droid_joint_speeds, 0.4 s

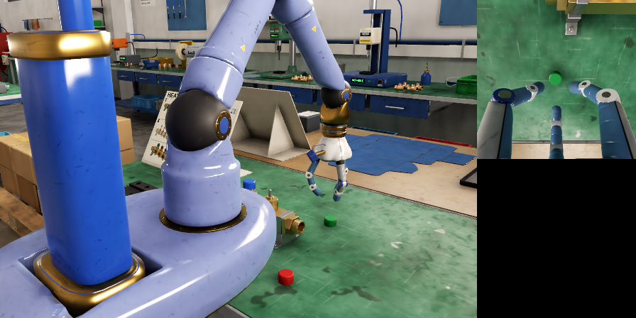R joints -13 37 -17 112 19 34 -76, 487 -5 93, -1 0 -100, 51 86 0, 45, tips 0 -31 146, 27 16 146, -27 15 147. Torso joints 589. Base. Camera -403 -548 506, 68 67 -30, 69 -72 -3

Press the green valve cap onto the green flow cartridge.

[0.07, 0.14, 0.07, -0.02, 0.04, -0.13, -0.05, 0.68, 0.000, 0.000, 0.000, 0.000, 0.000, 0.000, 0.000, 0.000, 0.000, 0.000, 0.000, 0.000, 0.000]
